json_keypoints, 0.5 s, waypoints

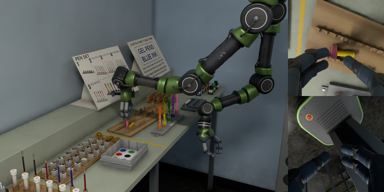R 250 43 735, -50 -6 -87, -44 -84 32, 17, tips 0 -18 145, 12 16 147, -12 16 147. L 679 213 933, -1 0 -100, 16 -99 0, 23, tips 0 21 145, 12 -20 146, -12 -20 146. Base. Camera -111 1621 1545, 42 -86 -30, -90 -44 0
{"right": {"points": [309.3, 50.8, 839.1, 257.7, 58.8, 729.5, 241.4, 28.1, 741.1], "thumb": [0.0, -17.6, 145.2], "index": [11.5, 16.2, 146.6], "middle": [-11.5, 16.1, 146.6]}, "left": {"points": [680.0, 213.5, 1053.5, 682.6, 191.7, 933.5, 675.9, 234.6, 933.4], "thumb": [0.0, 20.8, 145.3], "index": [11.5, -19.8, 146.3], "middle": [-11.5, -19.5, 146.2]}, "base": [0.0, 0.0, 0.000]}

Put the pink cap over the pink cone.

{"right": {"points": [309.4, 50.9, 839.1, 257.8, 59.0, 729.5, 241.4, 28.1, 741.1], "middle": [-11.5, 16.0, 146.1]}, "left": {"points": [680.5, 213.9, 1032.8, 682.9, 193.7, 912.9, 676.7, 233.4, 912.8], "thumb": [0.0, 19.0, 146.2], "index": [11.5, -18.3, 147.3], "middle": [-11.5, -18.1, 147.2]}}
